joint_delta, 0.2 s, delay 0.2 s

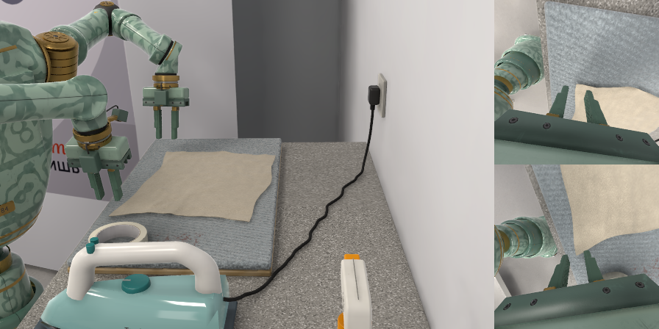R joints 104 1 -100 90 -101 83 -55, 397 104 80, -9 18 -98, 89 45 0, 28. L joints 79 124 -83 139 124 -81 -27, 224 429 80, 10 -20 -98, 89 46 0, 31. Torso joints 329. Camera 1250 -504 527, -59 72 -37, 78 62 -4

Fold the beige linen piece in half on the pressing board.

R501501500503499499502500 L499501500500500499498497
